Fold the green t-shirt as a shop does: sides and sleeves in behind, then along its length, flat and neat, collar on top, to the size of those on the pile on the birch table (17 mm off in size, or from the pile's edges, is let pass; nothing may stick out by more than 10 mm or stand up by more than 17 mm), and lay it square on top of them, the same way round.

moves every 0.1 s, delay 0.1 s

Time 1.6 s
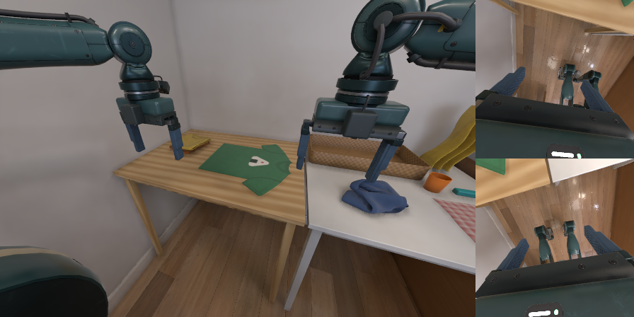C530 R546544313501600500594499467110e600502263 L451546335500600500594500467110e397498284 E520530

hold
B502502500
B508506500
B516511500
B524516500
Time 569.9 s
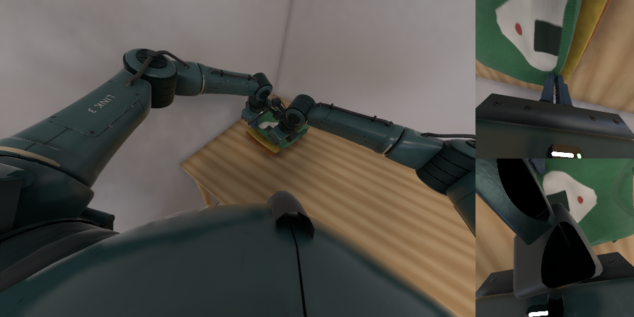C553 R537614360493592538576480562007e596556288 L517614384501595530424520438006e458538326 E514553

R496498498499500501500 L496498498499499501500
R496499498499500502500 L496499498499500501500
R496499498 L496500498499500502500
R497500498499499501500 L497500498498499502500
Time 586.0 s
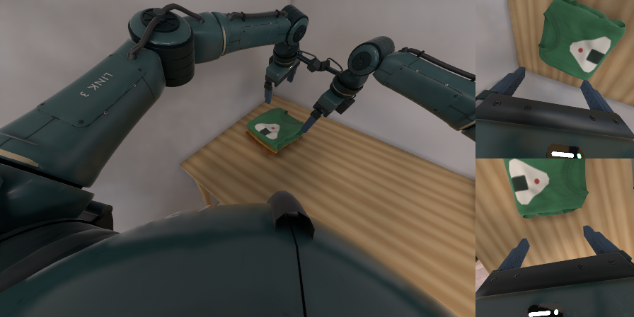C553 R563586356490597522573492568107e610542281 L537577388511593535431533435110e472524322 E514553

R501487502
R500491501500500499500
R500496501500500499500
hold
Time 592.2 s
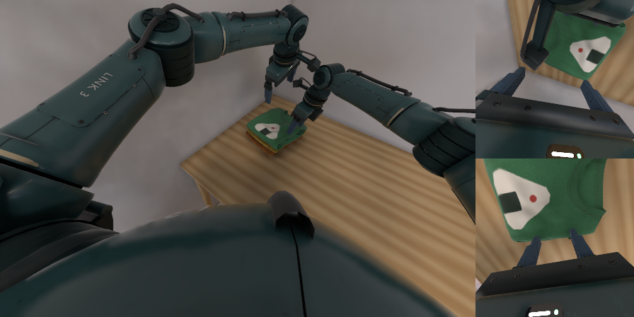C553 R555607369488598513573500568057e591548293 L537576388511593535431533435110e472524322 E514553

R500500500
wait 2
R500501500
R500503500
R500505500
R500505500
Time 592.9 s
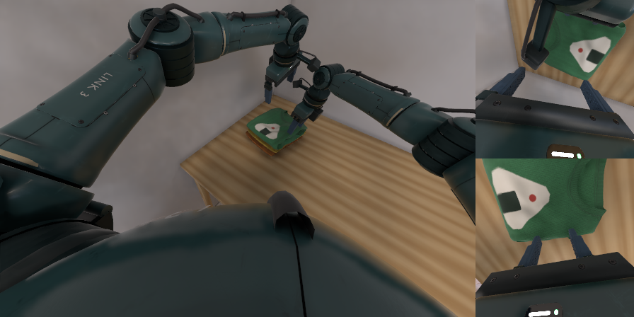C553 R555607369488599512573500568054e590548293 L537576388511593535431533435110e472524322 E514553

R500505500
R500505500
R500506500
R500506500
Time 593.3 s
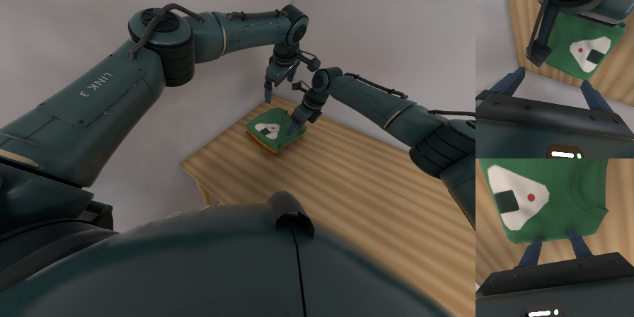C553 R555609369488599512573500568054e590549293 L537576388511593535431533435110e472524322 E514553

R500506500
R500506500
R500506500
R500505500
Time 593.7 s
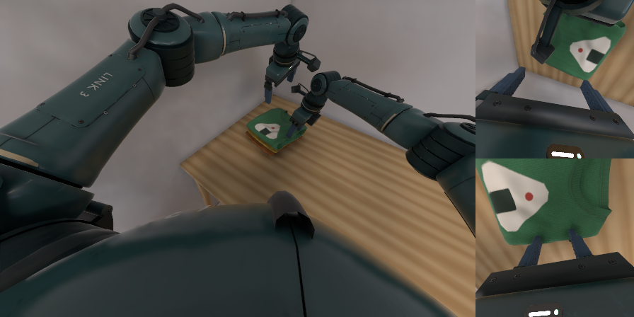C553 R555612369488599512573500568054e590551293 L537576388511593535431533435110e472524322 E514553

R500505500
R500506500
R500506500
R500505500
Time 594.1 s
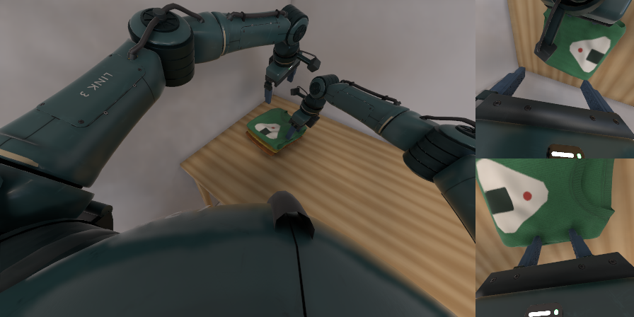C553 R555614369488599512573500568054e589552293 L537576388511593535431533435110e472524322 E514553

R500504500
R500503500
hold
hold
R500499500
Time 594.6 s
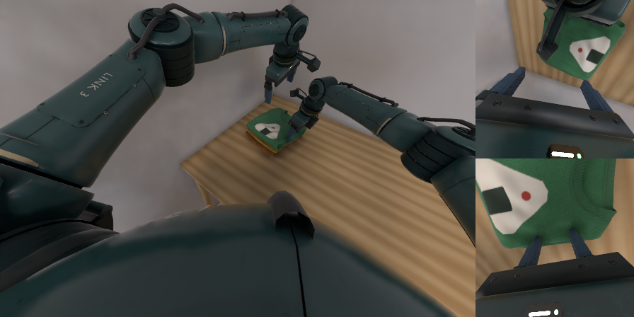C553 R555616369488599513573500568054e589552293 L537576388511593535431533435110e472524322 E514553

R500496500e502494499
R500493500
R500490500
R500488500
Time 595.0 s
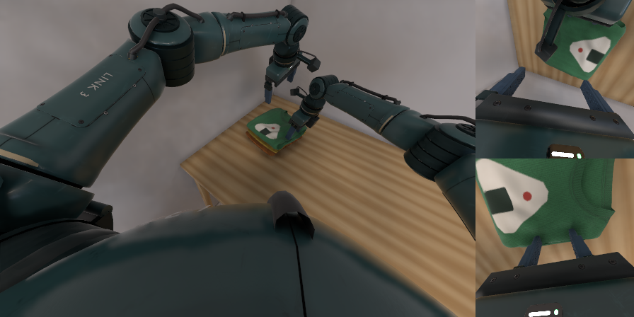C553 R555614369488599512573500568054e589551293 L537577388511593535431533435110e472524322 E514553

R500488500
R500488500
R500488500
R500488500
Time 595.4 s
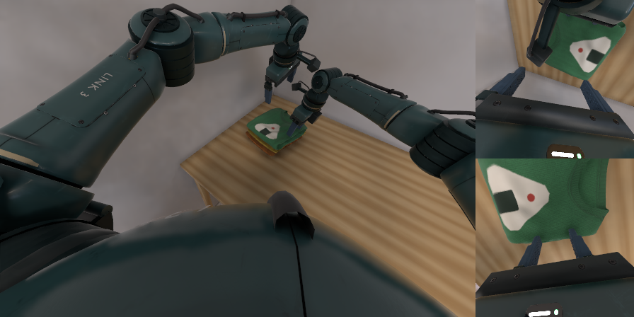C553 R555609369488599512573500568054e590549293 L537577388511593535431533435110e472524322 E514553

R500489500
R500491500
R500493500
R500496500
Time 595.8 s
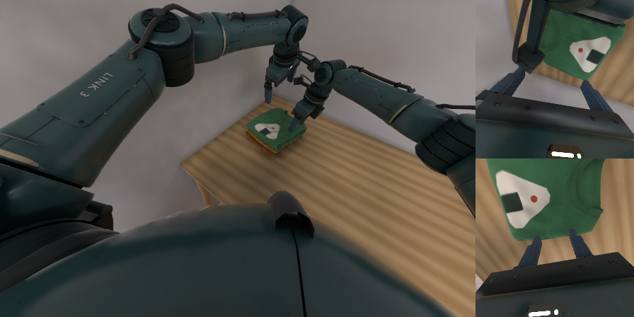C553 R555604369488599513573500568054e591546293 L537577388511593535431533435110e472524322 E514553

hold
hold
R496500499
R492501498
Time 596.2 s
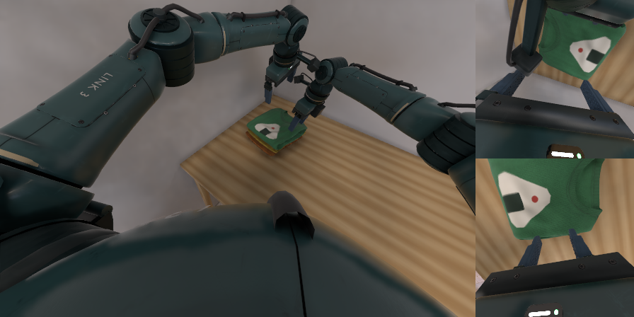C553 R555603369488599512573500568054e591546293 L537577388511593535431533435110e472524322 E514553

R489502497
R488503496
R488504496500499500500
R490506497
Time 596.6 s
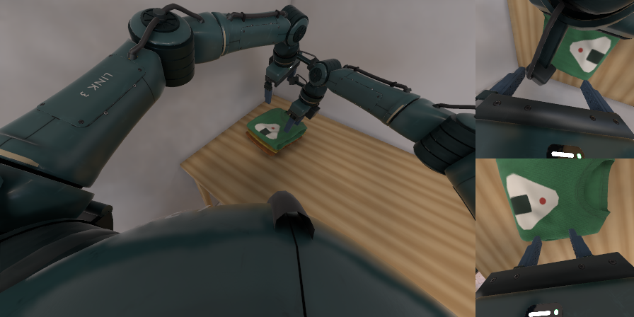C553 R550604368488599512573500568054e590547293 L537577388511593535431533435110e472524322 E514553

R492507498
R493508498
R495508499
R497507499
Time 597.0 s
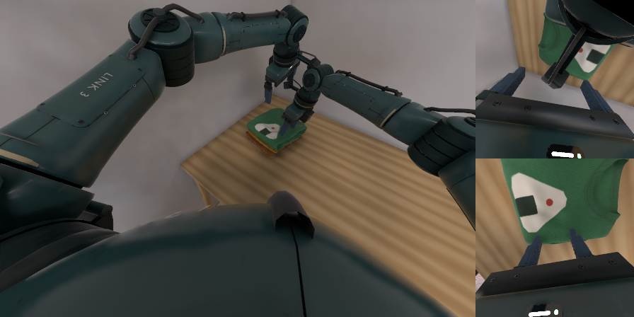C553 R546607367488599512572500569054e589548293 L537577388511593535431533435110e472524322 E514553

hold
R500501500
hold
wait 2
R500502500
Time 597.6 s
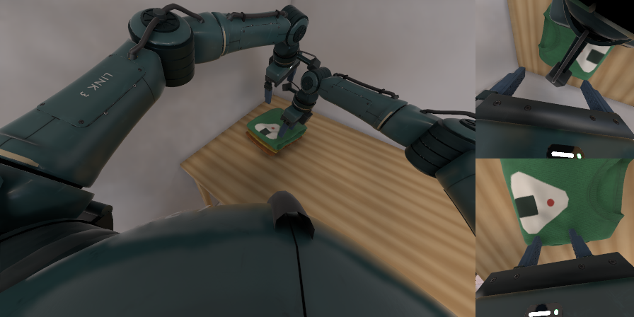C553 R546609367488599512572500569054e588549293 L537577388511593535431533435110e472524322 E514553

R500504500
R500505500
R500505500
R500505500
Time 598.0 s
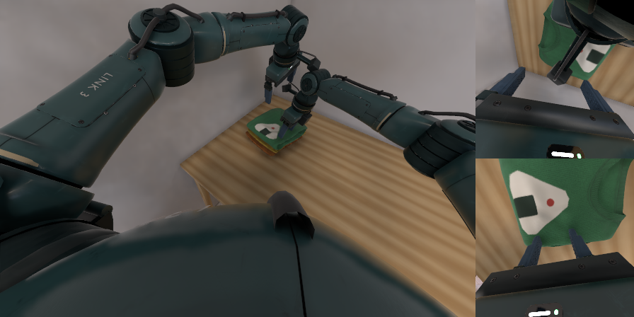C553 R546610367488599512572500569054e588550293 L537577388511593535431533435110e472524322 E514553

R500505500
R500506500
R500506500
R500505500
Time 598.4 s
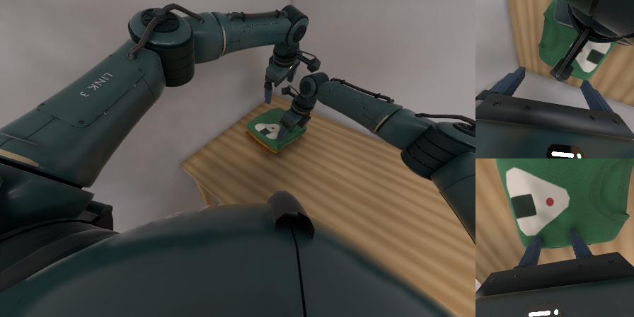C553 R546612366488599512572500569054e588551293 L537577388511593535431533435110e472524322 E514553

R500505500
R500506500e500499500
R500506500
R500504500
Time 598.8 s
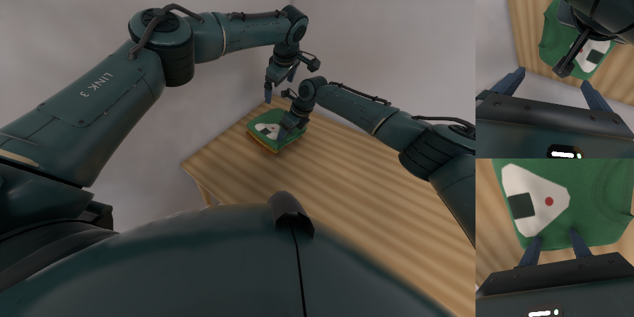C553 R546615366488599512572500569054e588551293 L537577388511593535431533435110e472524322 E514553

R500504500
R500503500
hold
hold
